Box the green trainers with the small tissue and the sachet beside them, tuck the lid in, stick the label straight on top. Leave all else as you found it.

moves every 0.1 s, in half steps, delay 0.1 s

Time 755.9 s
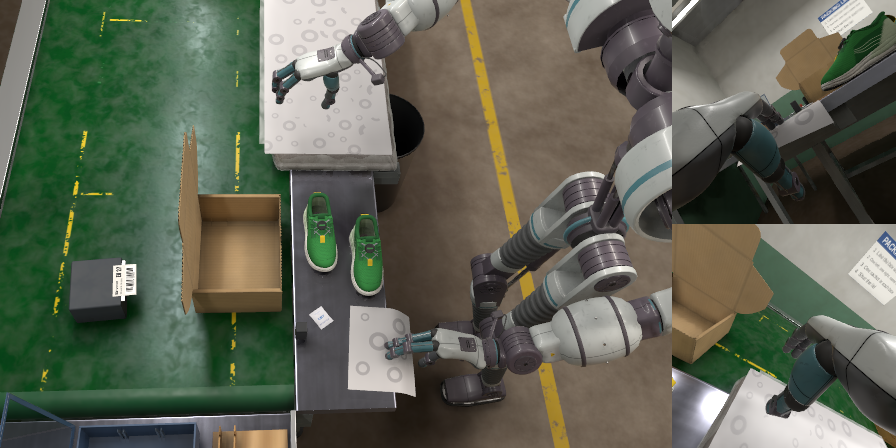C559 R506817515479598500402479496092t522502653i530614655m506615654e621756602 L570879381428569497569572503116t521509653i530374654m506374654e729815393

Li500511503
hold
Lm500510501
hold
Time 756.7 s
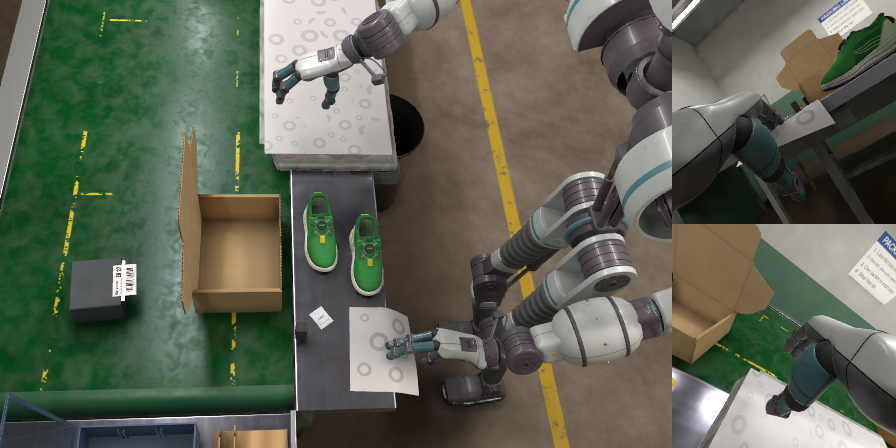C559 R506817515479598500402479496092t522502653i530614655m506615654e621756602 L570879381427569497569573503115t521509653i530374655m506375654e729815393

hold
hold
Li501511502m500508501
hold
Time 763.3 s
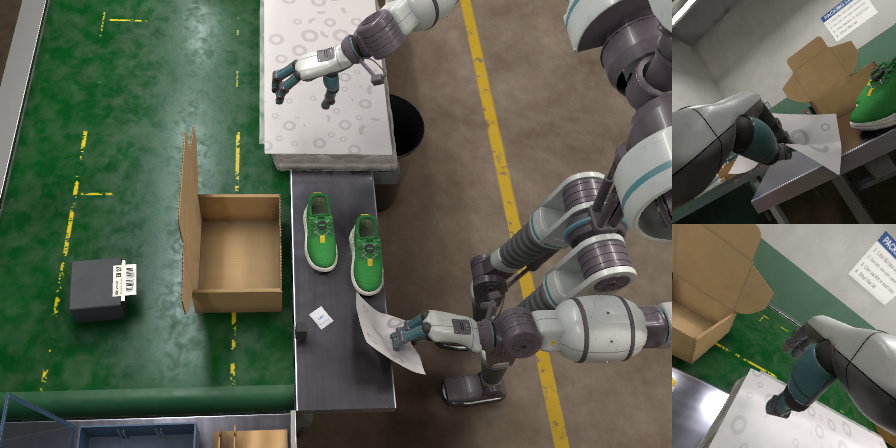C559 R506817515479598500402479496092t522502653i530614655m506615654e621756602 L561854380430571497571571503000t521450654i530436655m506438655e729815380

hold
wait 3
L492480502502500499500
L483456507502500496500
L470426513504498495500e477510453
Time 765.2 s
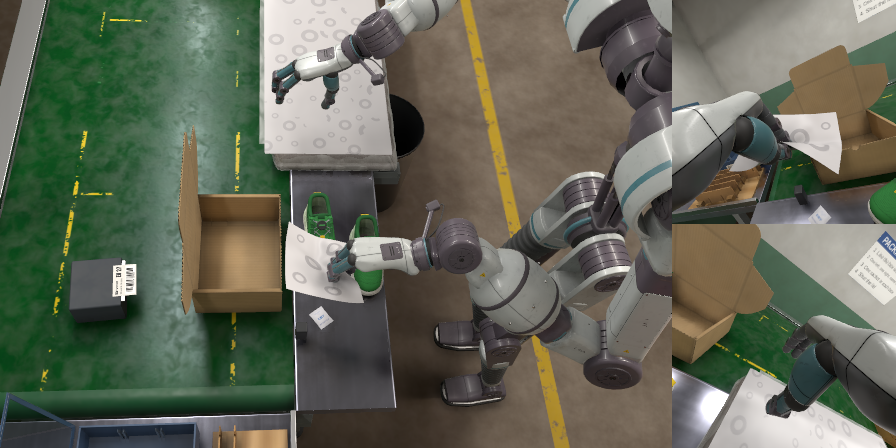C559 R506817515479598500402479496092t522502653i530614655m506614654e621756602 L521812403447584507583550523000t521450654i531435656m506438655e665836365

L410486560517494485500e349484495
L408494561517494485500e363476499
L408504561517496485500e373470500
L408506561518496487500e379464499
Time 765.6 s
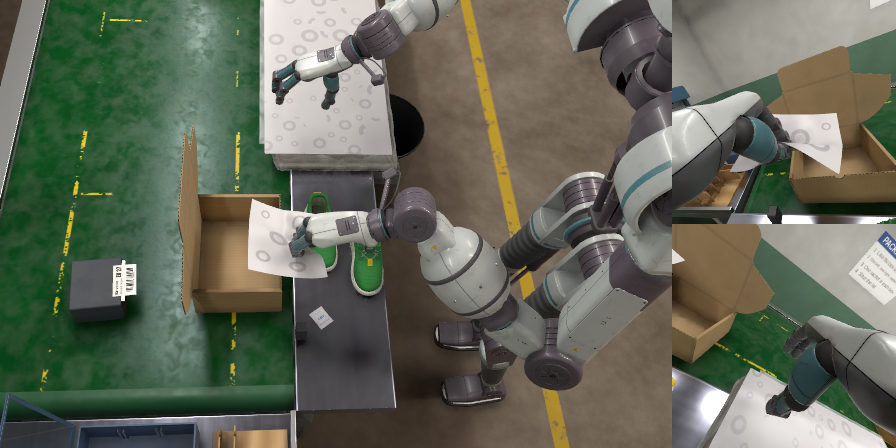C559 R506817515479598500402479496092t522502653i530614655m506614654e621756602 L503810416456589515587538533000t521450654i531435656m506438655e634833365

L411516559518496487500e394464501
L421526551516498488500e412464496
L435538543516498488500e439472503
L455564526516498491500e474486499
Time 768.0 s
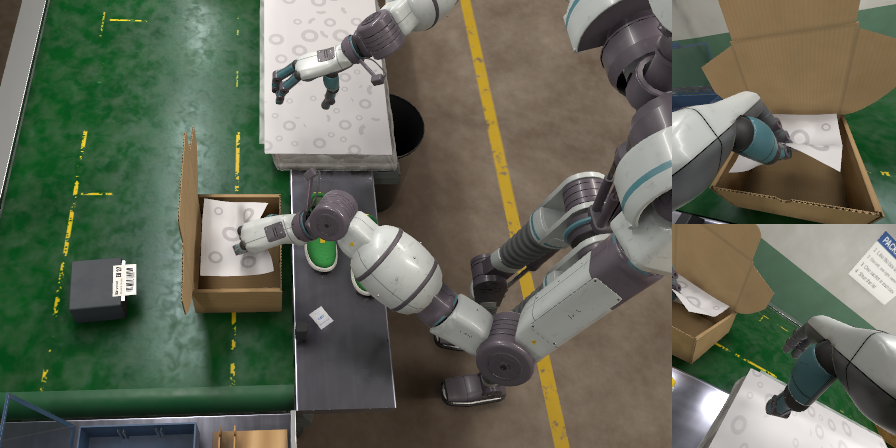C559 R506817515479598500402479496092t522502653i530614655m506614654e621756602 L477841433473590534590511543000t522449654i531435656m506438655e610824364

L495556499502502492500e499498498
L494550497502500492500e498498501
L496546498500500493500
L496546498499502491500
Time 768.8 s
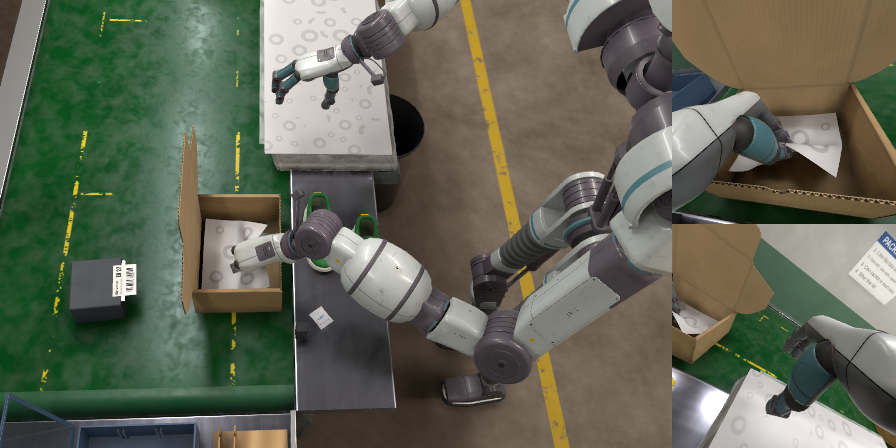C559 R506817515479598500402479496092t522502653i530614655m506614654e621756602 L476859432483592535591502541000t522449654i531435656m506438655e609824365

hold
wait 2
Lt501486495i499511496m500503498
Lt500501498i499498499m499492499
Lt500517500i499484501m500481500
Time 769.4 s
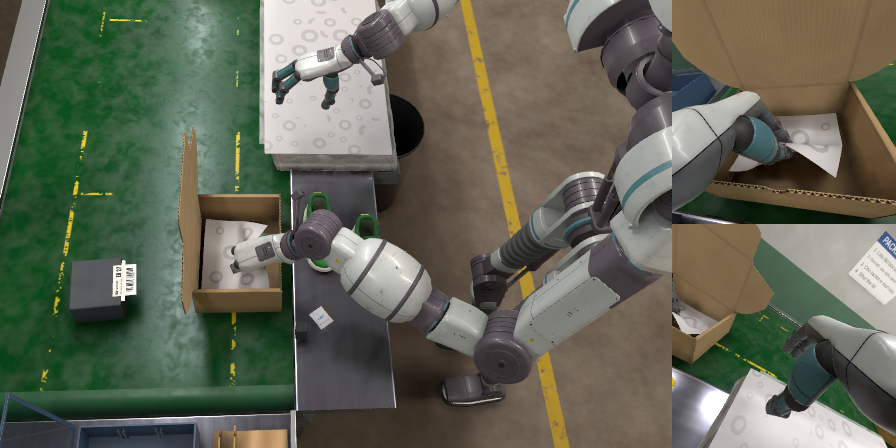C559 R506817515479598500402479496092t522502653i530614655m506614654e621756602 L476859432483592535591502541000t522449654i531434656m506437655e609824365

Lt500523499i499478499m500475501
Lt500522500i500480499m500482500
Lt500511499
Lt500503500i500497500
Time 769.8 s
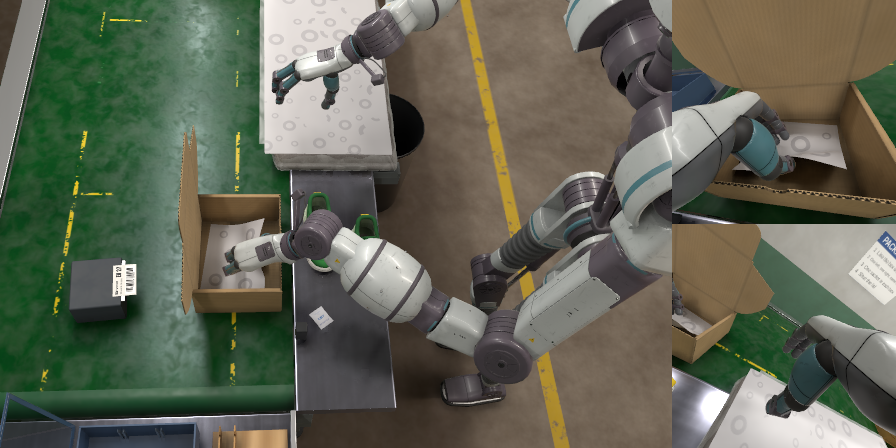C559 R506817515479598500402479496092t522502653i530614655m506614654e621756602 L476859432483592535591502541038t521471653i530413655m506413655e609824365

hold
hold
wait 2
L500498500
L500494500
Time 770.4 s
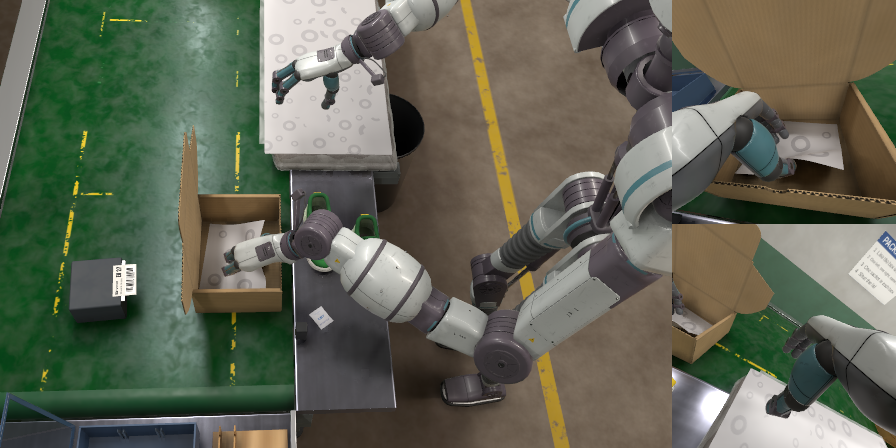C559 R506817515479598500402479496092t522502653i530614655m506614654e621756602 L476859432483592535591502541040t521472653i530412655m506412654e609824365

L500490500
L502480499497500499500t500501500i500499500m500499500
L503466501492504498500
L501452502489506497500m500499500
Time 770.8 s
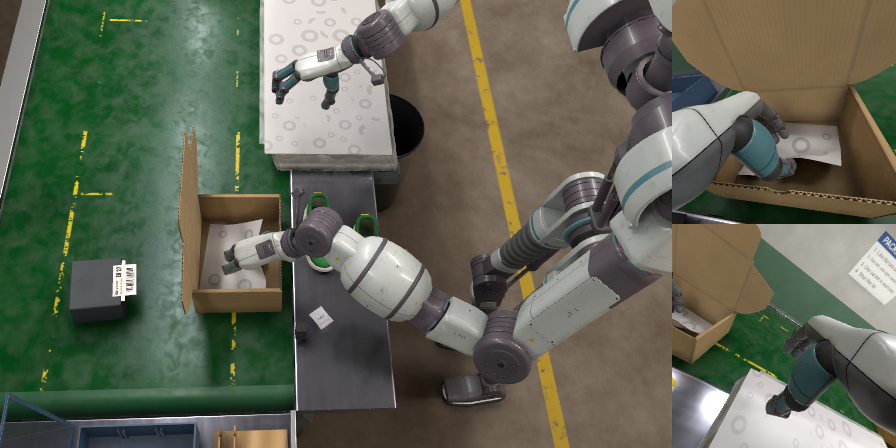C559 R506817515479598500402479496092t522502653i530614655m506614654e621756602 L476856432483593534591502541041t521472653i530412655m506412654e608824365

L501444502485510497500t500501500i500499500m500499500e466480485
L504438500482512497500t500501500i500499500m500499500e463476480
L505430497477516497500m500499500
L505434497480516498500t500501500i500499500m500499500
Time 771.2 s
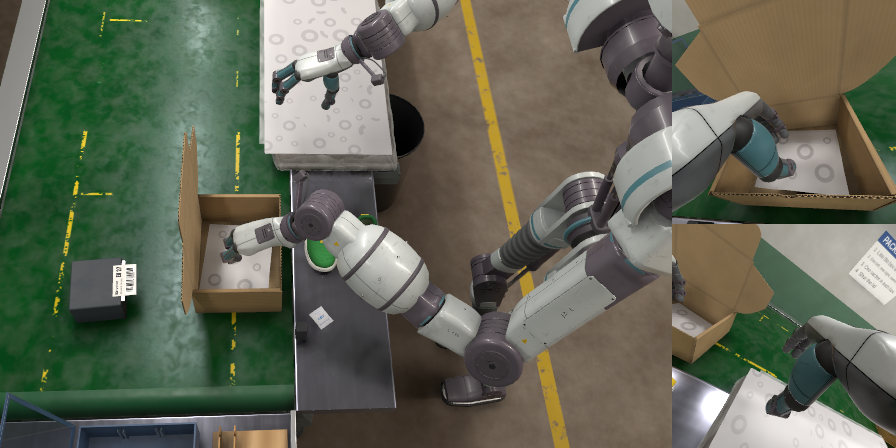C559 R506817515479598500402479496092t522502653i530614655m506614654e621756602 L477844432487596524594505533043t521473653i530411655m506410654e602820362

L506450499485512497500t500501500
L504472500491508496500
L500486500
L500496500
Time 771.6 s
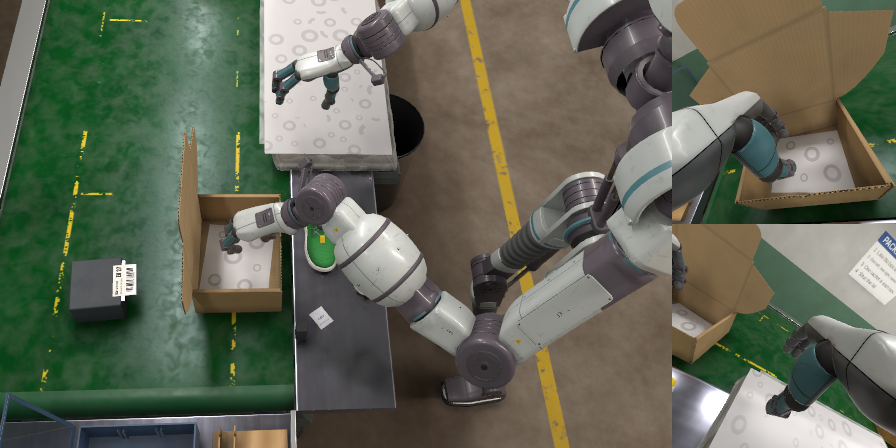C559 R506817515479598500402479496092t522502653i530614655m506614654e621756602 L478835431489598515597506525044t521474653i530410655m506410654e597816360

L500500500500500500500
hold
Lt500502500i500498500
Lt500510502i498488502m500510496
Lt500523502i495476501m501530472
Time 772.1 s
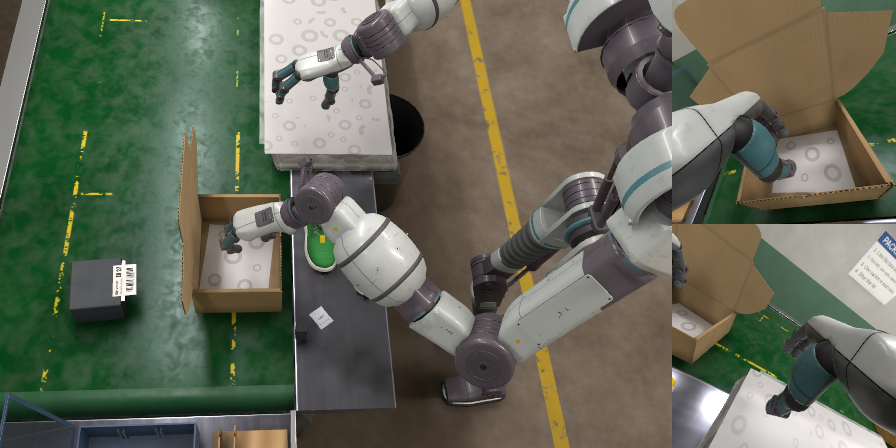C559 R506817515479598500402479496092t522502653i530614655m506614654e621756602 L478835431490598515597506525046t521475653i530409655m506410654e596816359

Lt500531500i493467498m502532454
Lt501525498i494477497m504522450
Lt500518496i496485496m502507468
hold
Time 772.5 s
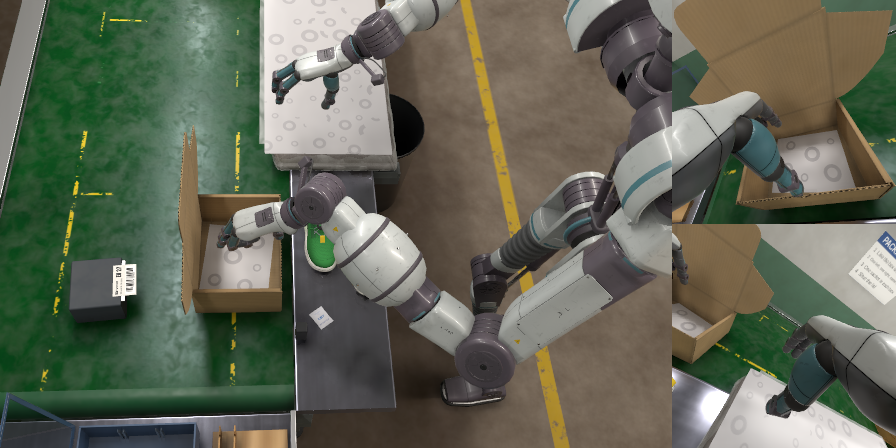C559 R506817515479598500402479496092t522502653i530614655m506614654e621756602 L478835431490598515597506525077t521507654i522375654m508445603e596816360

Lm500501494
hold
Lm500500498
L504500495t500497501i500503501
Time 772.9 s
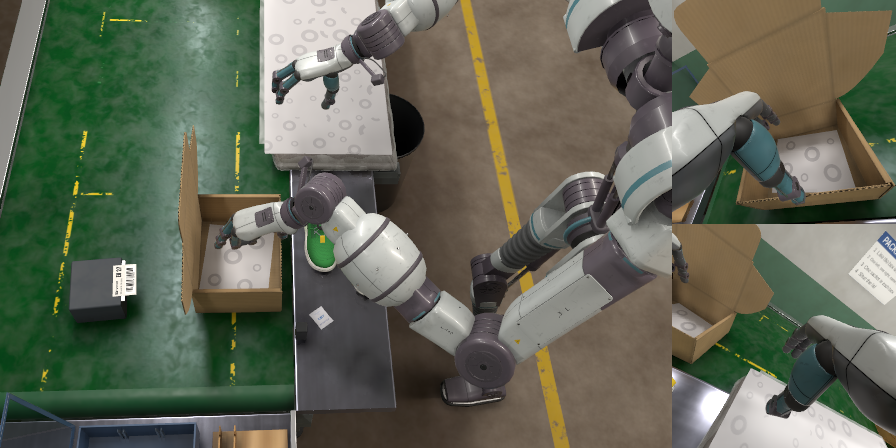C559 R506817515479598500402479496092t522502653i530614655m506614654e621756602 L478835431490598515597506525085t521514651i521371652m508446593e596816360

L513498490t500498501i500502501
L526498480497498499500t500493502i500507502
L537498472496496498500
L544496468495496496500t501494501i500507501
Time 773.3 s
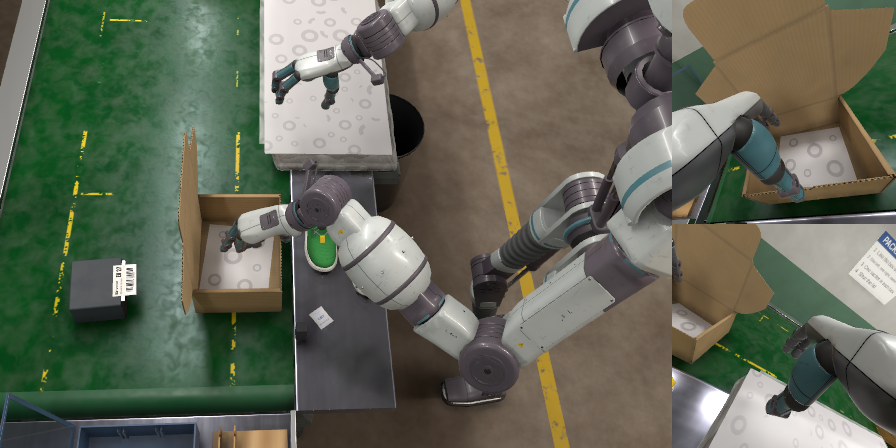C559 R506817515479598500402479496092t522502653i530614655m506614654e621756602 L481835428490598514596506526079t521509653i521375654m508446593e598816358

L544494465495496496500t500495500i500506500e524502465
L546496464495496496500t500493500i500508500
L544498465495496496500t500491500i500505500
L544498465495496496500t500490500i500506500
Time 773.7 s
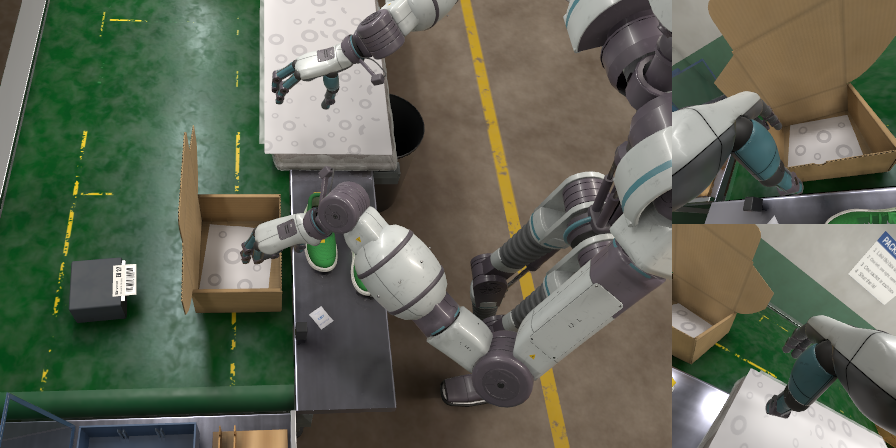C559 R506817515479598500402479496092t522502653i530614655m506614654e621756602 L491834421491599511596505528066t521501654i521385655m508446593e604818351

L544496465495496496500t500490500i500505500
L544496465495498496500t500491499i500508500
L544496465496498493500t500491493i500509497
L544498465496496493500t502490487i501510491
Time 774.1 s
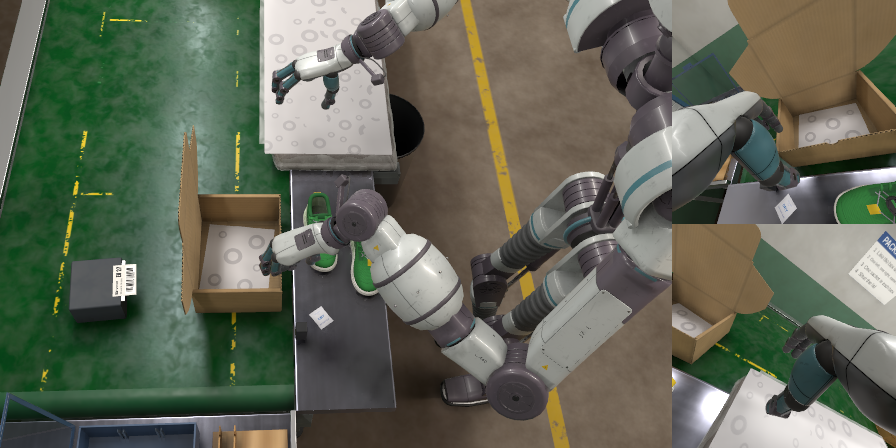C559 R506817515479598500402479496092t522502653i530614655m506614654e621756602 L500833413493599508595504530050t521489653i521393655m508446593e610819345

L543498466495496496500t502492486e526498469
L544512468495496496500t502495489i501504491e530498468
L540530470495496496500t501496492i501504492e535502473
L537556472494494494500i501505492e540508481
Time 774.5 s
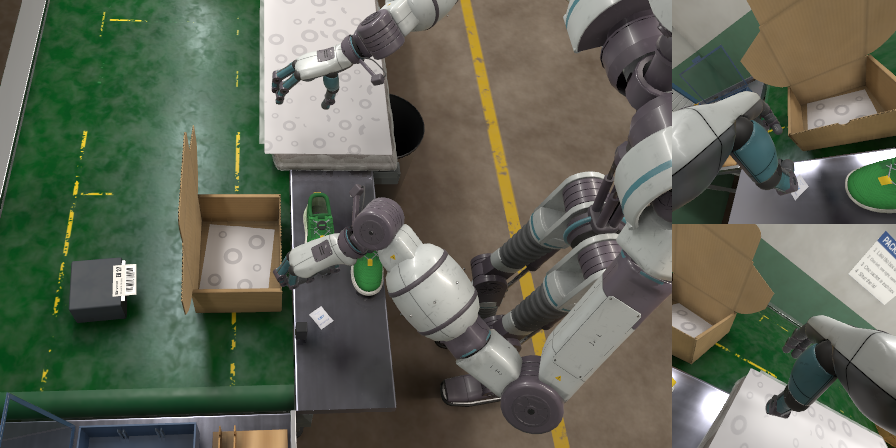C559 R506817515479598500402479496092t522502653i530614655m506614654e621756602 L510834406496600505594502533034t524478638i523403644m508446593e617818339

L532580475494494494500e543510486
L526584480494496494500t500497499i500501501m500500499
L520570483495496496500t500501500i501500498m500500501
L513544490t500500502i501502499m500501500
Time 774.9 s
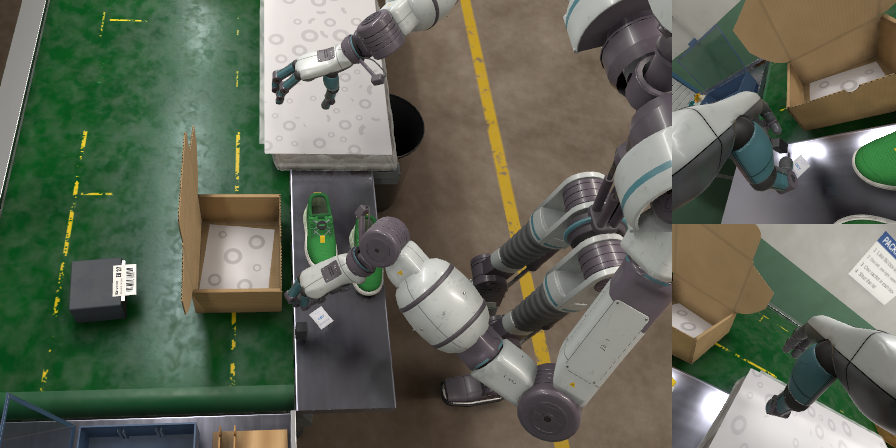C559 R506817515479598500402479496092t522502653i530614655m506614654e621756602 L516851401500600501593500537029t524475634i524407639m508446592e627821335

L507520496t500497502i501505498m500500497
Lt500500499i500500498m500499500
Lt500499499i500500499m500499500
Lt500502498i500498499m500500502
L500500500500504500500
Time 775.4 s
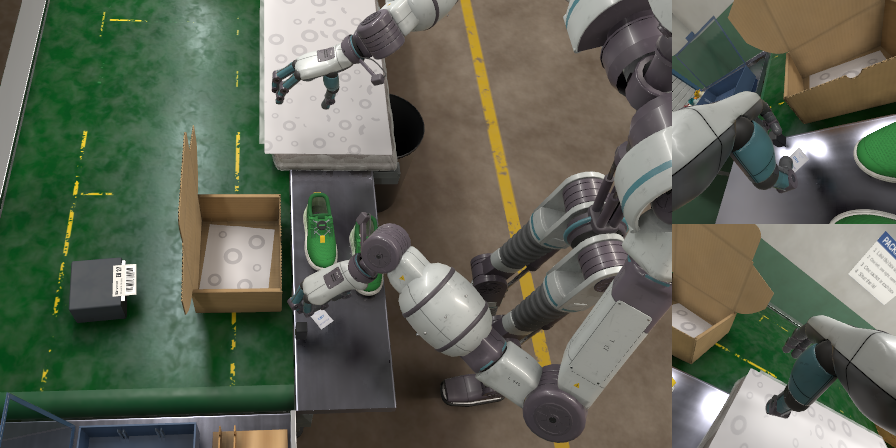C559 R506817515479598500402479496092t522502653i530614655m506614654e621756602 L517854400500600500593500537028t524475634i525409635m508445592e628821335

L499502498500512500500
L499502498498522501500t500501501i499499501
L499504498500532500500
L501504497500538500500t500502502i499498502
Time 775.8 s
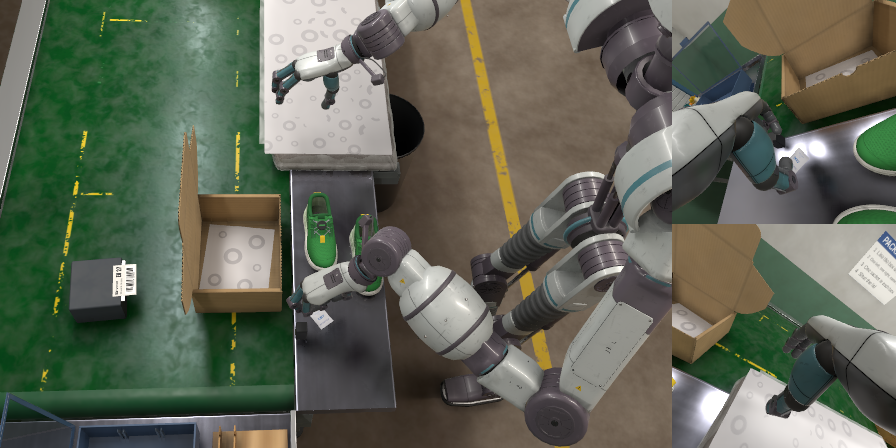C559 R506817515479598500402479496092t522502653i530614655m506614654e621756602 L517854400500600500596500529029t524476634i525408635m508446593e629820332

L501504497502540499500
L502506499502540499500t500502502i500499502e497464446
L502506499502540499500
L501506497502540499500t499501502i499499502
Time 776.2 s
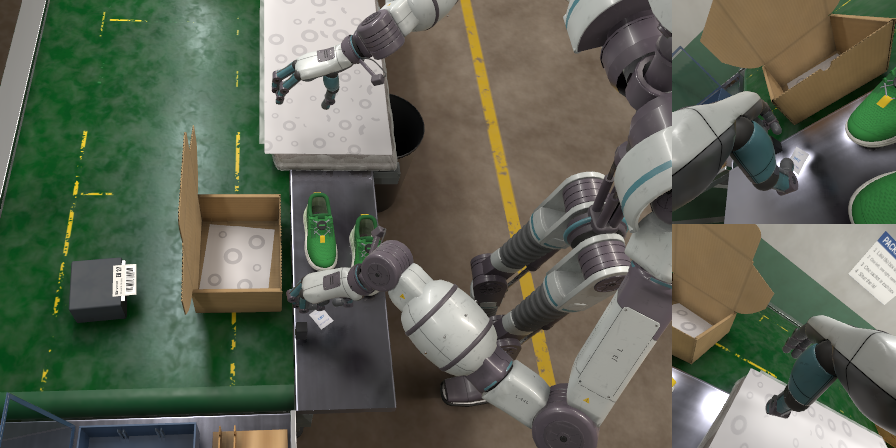C559 R506817515479598500402479496092t522502653i530614655m506614654e621756602 L517855400500600499600500502032t524478636i524406638m508446593e628814323

L501504497502540499500
L501504497503540501500t498501502i499499502
L501504497503542501500t500501502
L502506499502542499500t500501502i500499502
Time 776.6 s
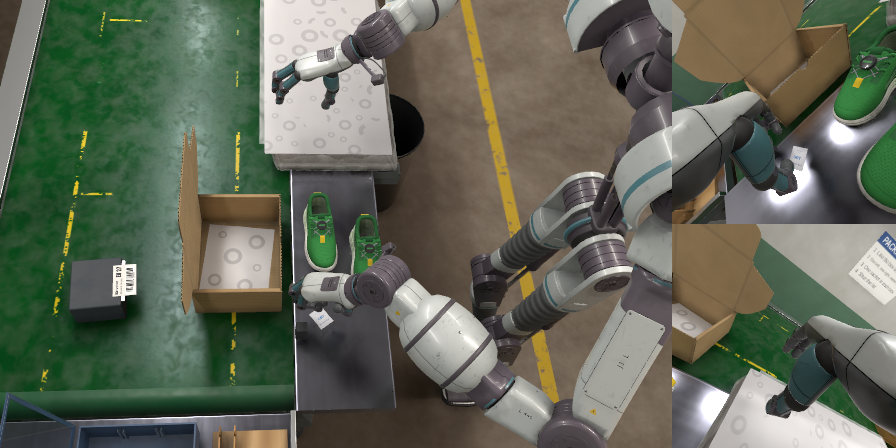C559 R506817515479598500402479496092t522502653i530614655m506614654e621756602 L518856399500600499595500470034t523479638i523404640m508446593e626804312

L501508497502540499500
L499510498502540499500t500501501
L500514500502540499500t500501501
L500518500502540499500
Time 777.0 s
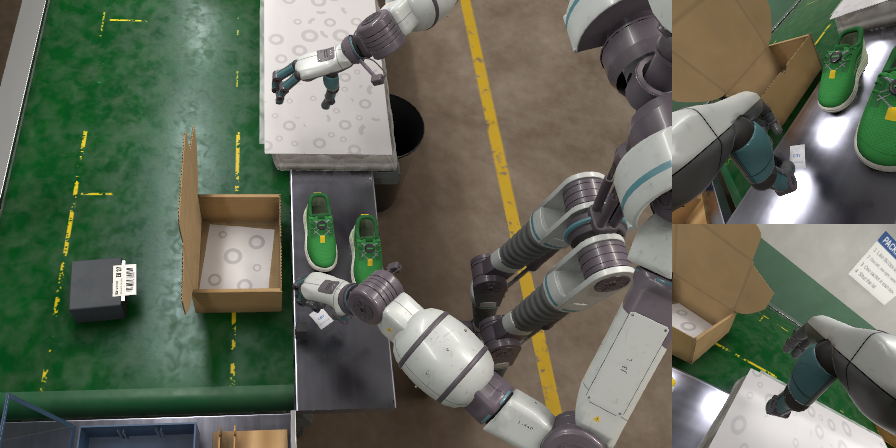C559 R506817515479598500402479496092t522502653i530614655m506614654e621756602 L518858399500600499585500447036t523480640i523403642m508446593e623799307

L500524500502540499500
L500522500502536499500
L500518500502528499500
L500512500502518499500
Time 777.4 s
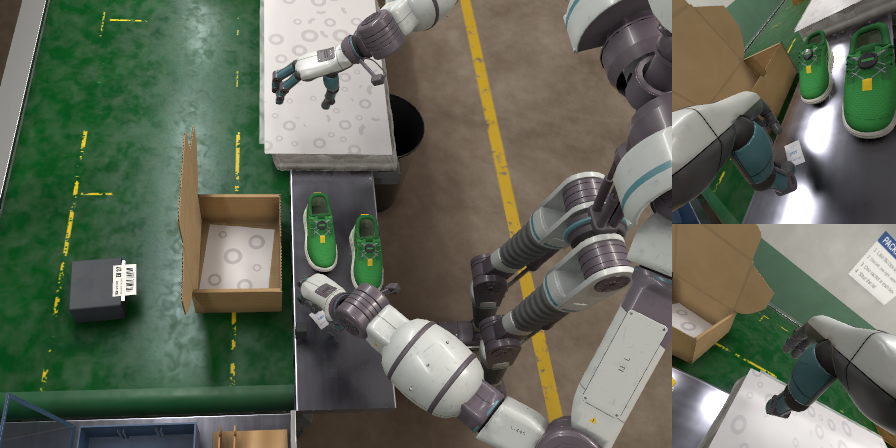C559 R506817515479598500402479496092t522502653i530614655m506614654e621756602 L518862399499600499567500426036t523481641i523403642m508446593e619794304

hold
hold
hold
hold
L500510500t500499499
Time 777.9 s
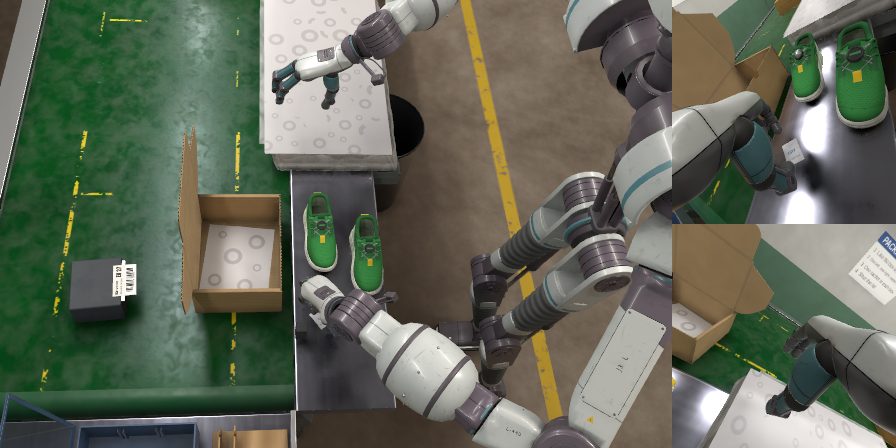C559 R506817515479598500402479496092t522502653i530614655m506614654e621756602 L518863399500600500561500421036t523481641i523403642m508446593e617793304

L501522497t500498496i500502497
L501532497t500497499i500502499
L501536497t500495499i500504499m500500497
L502532499t500499500i500501500m501500500
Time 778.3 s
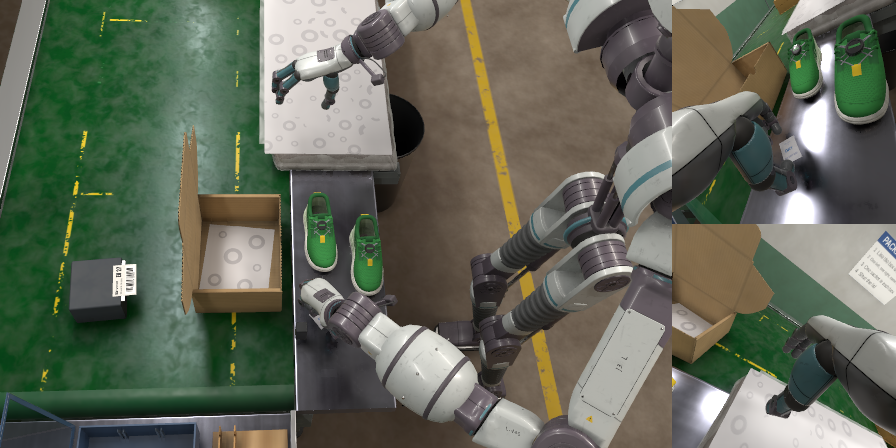C559 R506817515479598500402479496092t522502653i530614655m506614654e621756602 L518867399500600500561500421034t523479638i523405640m508446593e617794305

L500524500t500498499i500502499m500500499
L501522497t501500496i501500496m500500502
L501522497t501496496i501503496
Lt501493497
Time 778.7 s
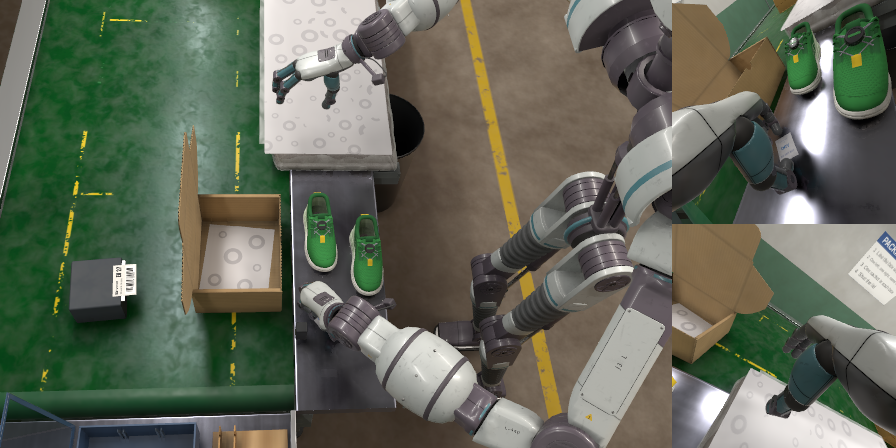C559 R506817515479598500402479496092t522502653i530614655m506614654e621756602 L518871399499600500561501421030t523477635i524407636m509446592e618795306

Lt501495499i501505500
Lt501494500i501508501
Lt500493500i501510501
Lt500491500i501511501
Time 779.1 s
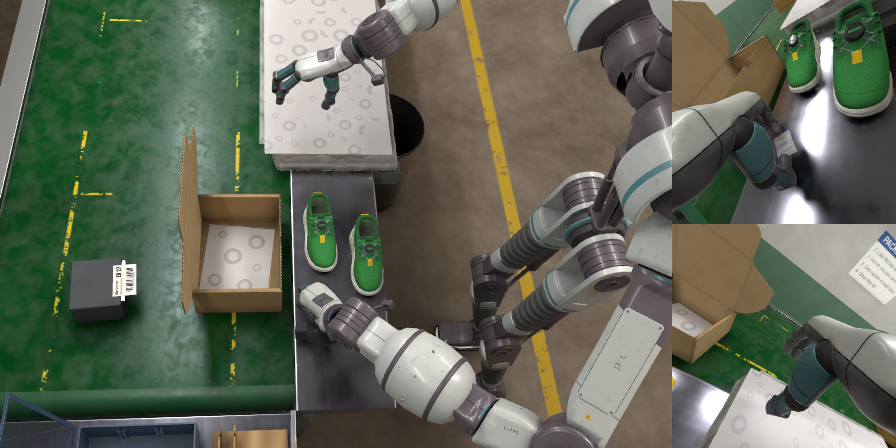C559 R506817515479598500402479496092t522502653i530614655m506614654e621756602 L517871399499600501561501421022t524471633i525413634m509446593e618795306

Lt500499500i500503501
Lt500501501i500503502
Lt500501501i500503502
Lt500499501
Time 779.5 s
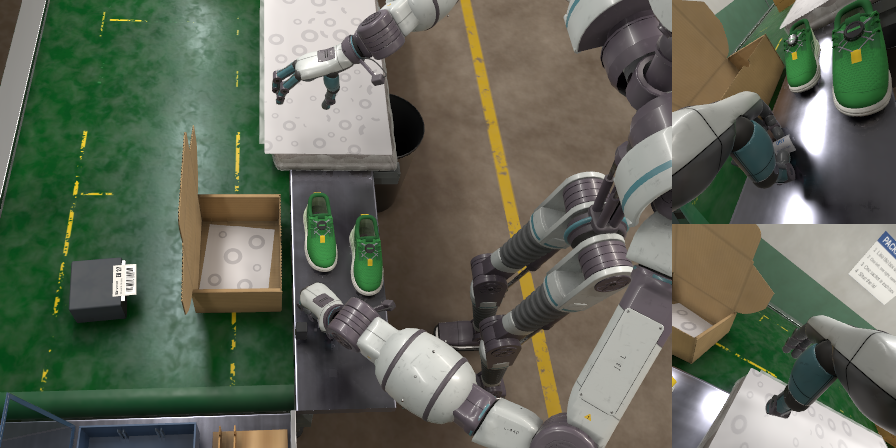C559 R506817515479598500402479496092t522502653i530614655m506614654e621756602 L518871399499600500561501421011t524465632i526423634m509446593e618795306

Lt500497501i500503502
L503504498t500496500i500503501
L503498498t500495500i500503501
L502486499t500496500i500504501
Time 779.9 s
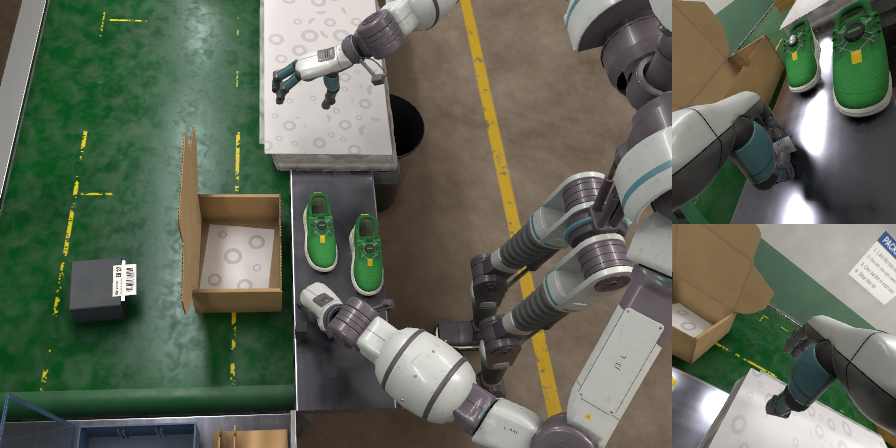C559 R506817515479598500402479496092t522502653i530614655m506614654e621756602 L518871399500600500561500421007t524463633i527426634m509446593e618795306

L499474498t500496500i500504501
L497458499t500496500i500505500
L500452500t500496500i500505500
L500456500499500498500t501496500i501505500
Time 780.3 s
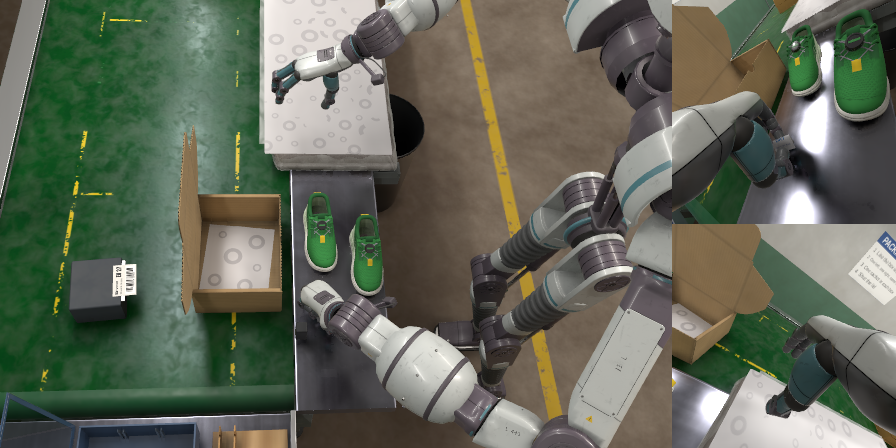C559 R506817515479598500402479496092t522502653i530614655m506614654e621756602 L518866398499600500561500421000t524458633i527431636m509446593e618794305

L501468502t501496500i501505499
L500482500t500495500i501505499
Lt500499499i500501499
Lt500497498i500504497m500500499
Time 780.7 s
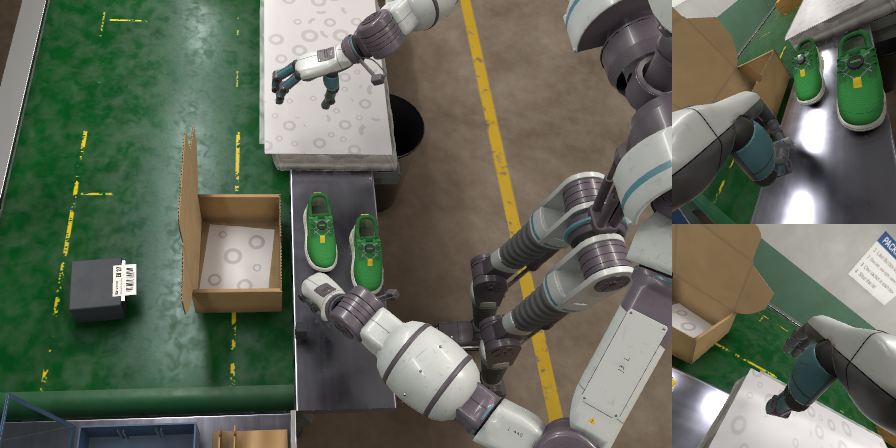C559 R506817515479598500402479496092t522502653i530614655m506614654e621756602 L518859398500600499561500421000t524456634i528434637m509446593e617791303

Lt501494497i501506496m500501496
Lt501493497i502507496
Lm500500496
Li501507496m500500496
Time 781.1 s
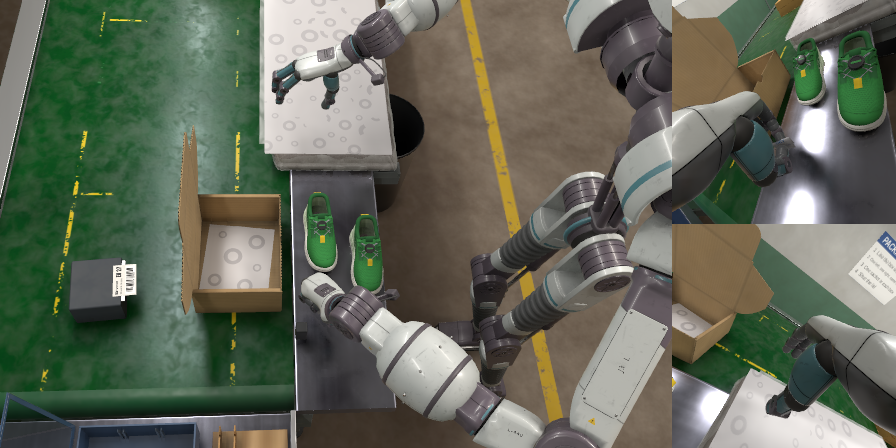C559 R506817515479598500402479496092t522502653i530614655m506614654e621756602 L518859398500600499561500421000t524455634i528434636m509446590e617791303

L501500502m500500496
L498488501500494500500m500500496
L495470503498488501500m500500496
L488446507496478505500m500500496
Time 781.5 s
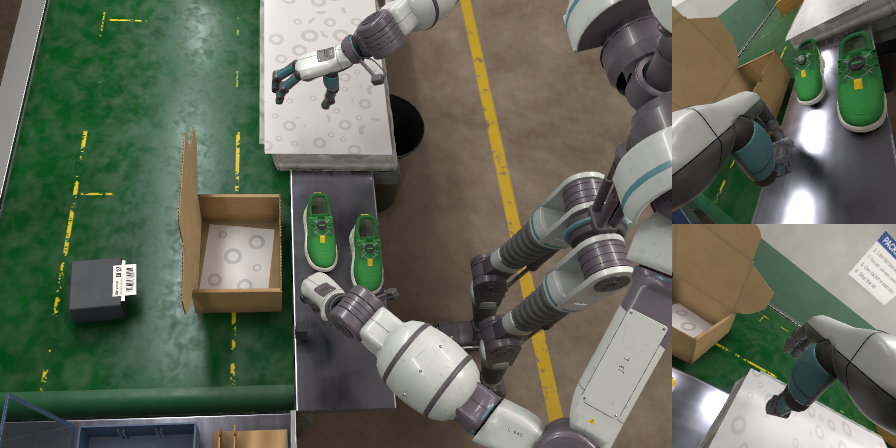C559 R506817515479598500402479496092t522502653i530614655m506614654e621756602 L518858399500600500562500422000t524455634i528434636m509446585e617791303

L484428509494470506500m500500496
L478422513494466506500
L470430515493464504500m500499498
L459446521491464505500m500498498
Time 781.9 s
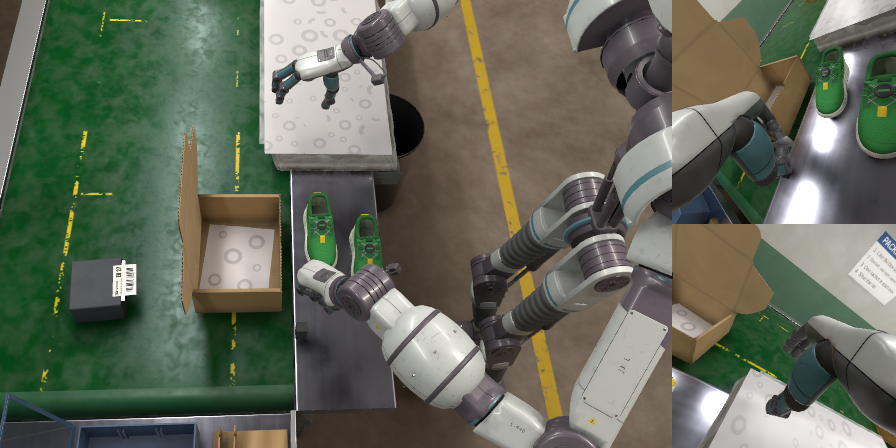C559 R506817515479598500402479496092t522502653i530614655m506614654e621756602 L514845400497600496576500435000t524455633i528434636m509446580e616792304

L450460525492464507500e453524551
L439476531492464507500e447526564
L431486533491464505500
L426492536491464505500
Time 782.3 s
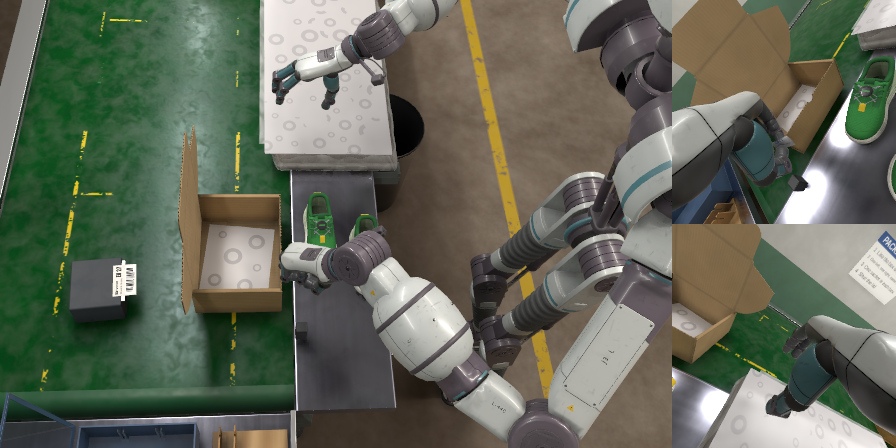C559 R506817515479598500402479496092t522502653i530614655m506614654e621756602 L504836404496599491590500457000t523455633i528434636m509444579e607796314

L426498536492464507500
L426500536492464507500
L427502533491466508500
L436512528491470505500
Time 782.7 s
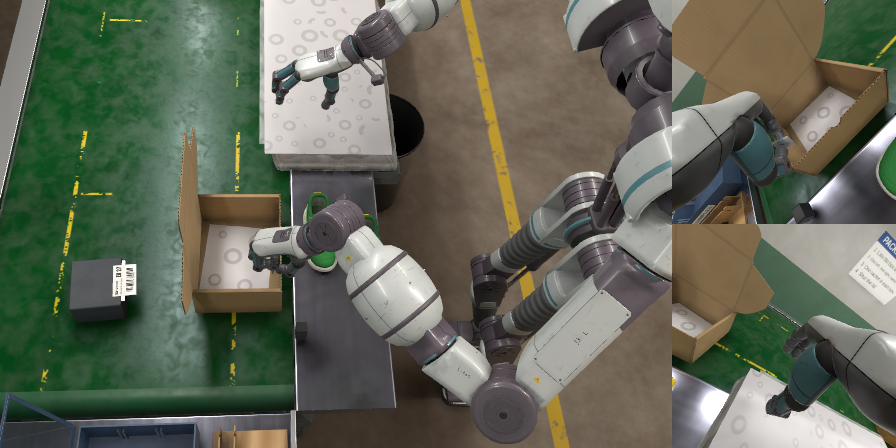C559 R506817515479598500402479496092t522502653i530614655m506614654e621756602 L489834411496599485598502481000t523455633i528434636m509444578e595802332

L443526522493476504500
L454544513495482503500
L464558505496488505500e490508534
L473574497e500510521
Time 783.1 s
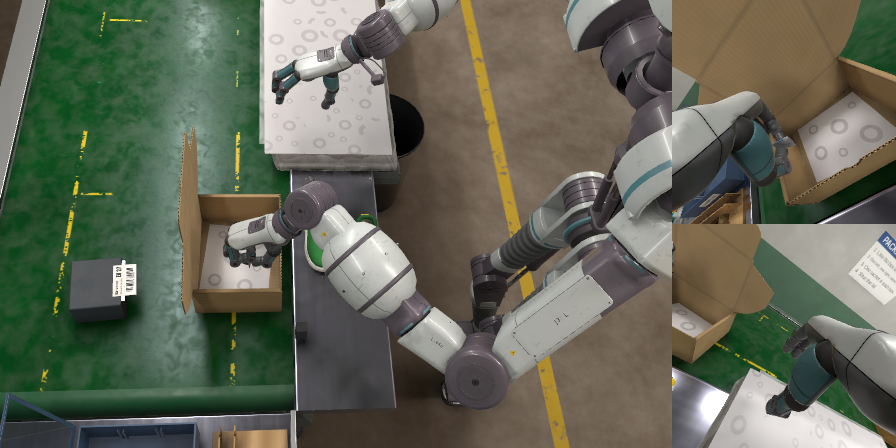C559 R506817515479598500402479496092t522502653i530614655m506614654e621756602 L477839416497598480600503499000t523455633i528434636m509444578e587804346

L480584493e508514514
L486584492e512516512
L490578492e511514510
L492564493
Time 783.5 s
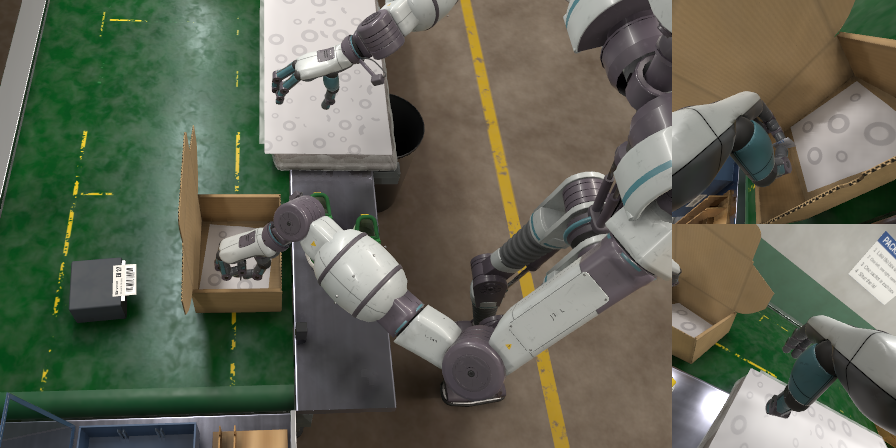C559 R506817515479598500402479496092t522502653i530614655m506614654e621756602 L472854415496598479600504502000t523455633i528434636m509444578e587806350

L497556495
L500544496500500500500
L501530497
L497514499
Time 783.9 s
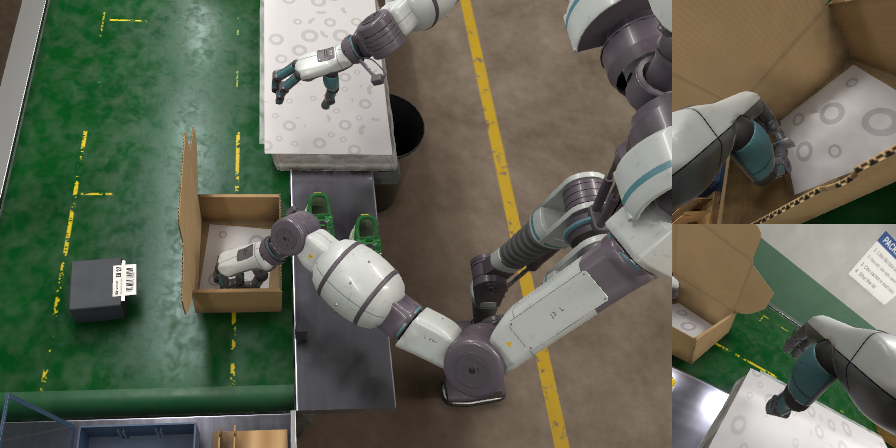C559 R506817515479598500402479496092t522502653i530614655m506614654e621756602 L471866413496598479600504502000t523455633i528434636m509444578e589808352

hold
hold
hold
hold
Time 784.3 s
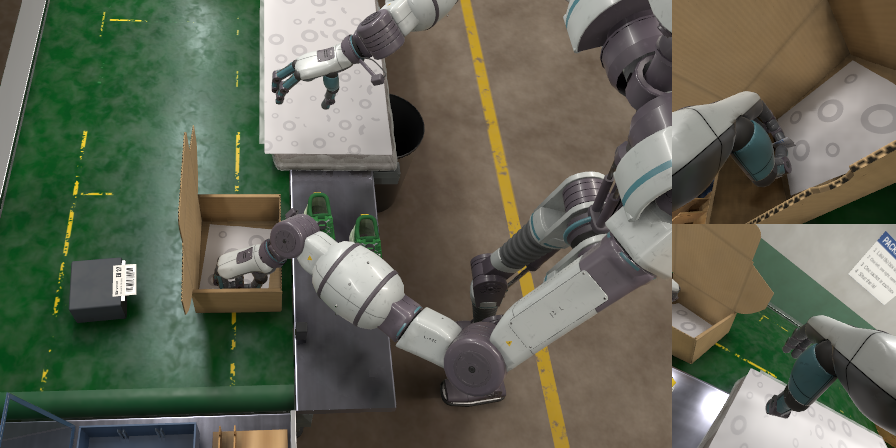C559 R506817515479598500402479496092t522502653i530614655m506614654e621756602 L470868413496598479600505502000t523455633i528434636m509444578e589808353

hold
Lt502495498i501503498m500501504
L500498500t502498499i500498499m500502509
Lt501499500i499495500m500501508
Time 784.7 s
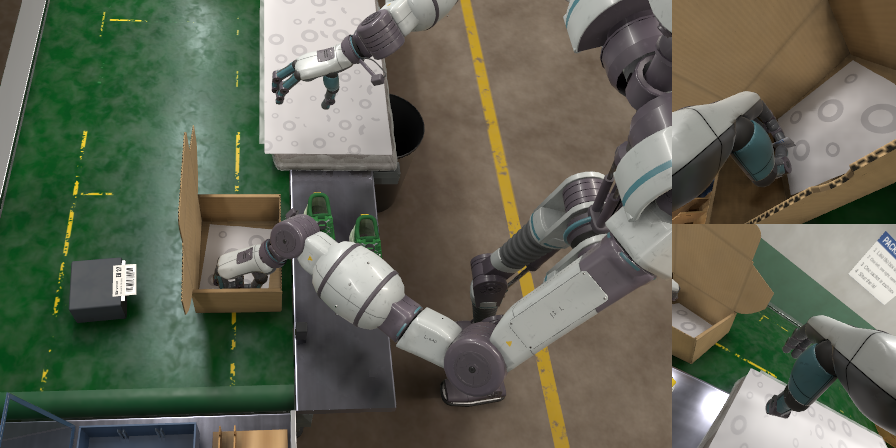C559 R506817515479598500402479496092t522502653i530614655m506614654e621756602 L470868413496598479600505502000t523455633i528434636m509444579e589808353

Li499494500m500501510
Lm500500507
Lt501502500m500501504
Lt500505500i499496500m500499502
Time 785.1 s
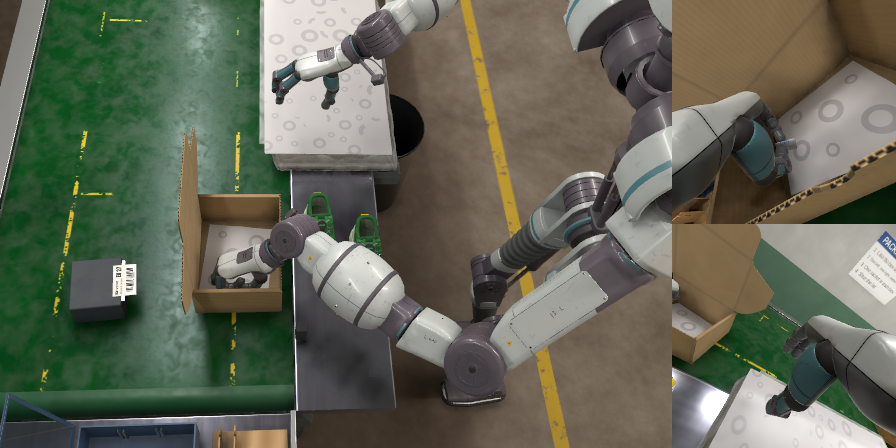C559 R506817515479598500402479496092t522502653i530614655m506614654e621756602 L470867413496598479600505502000t524454633i527428636m509446591e589808352

L500498500t500503500i500499500
L500496500t500504500i500496500
L500492500t500501500i500499500
L500484500t500505500i499495500
